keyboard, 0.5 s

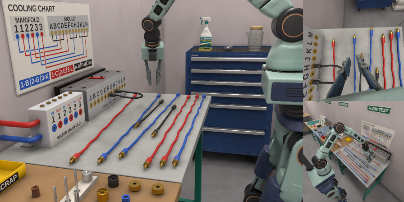R 2 287 1344, 1 94 35, 100 0 -1, 23. Base. Camera 398, -1 28 96, 100 3 0

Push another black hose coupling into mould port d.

> d35 f24 w10 e14
